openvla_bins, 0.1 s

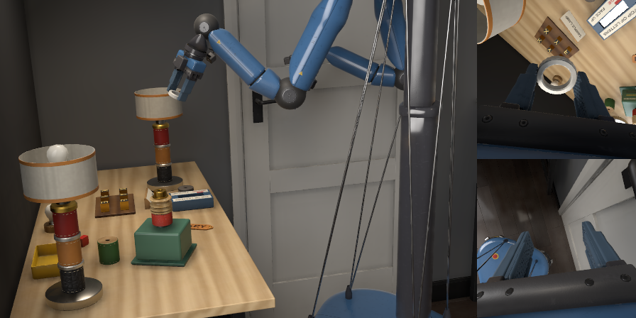R 198 -216 2341, -45 82 35, -11 -44 89, 68. L -189 -205 1925, -42 85 31, 59 52 -62, 51. Base. Camera 659, -4 -96 -26

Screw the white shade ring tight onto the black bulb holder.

128 128 128 128 128 128 185 122 121 135 142 101 118 124 128 128 128
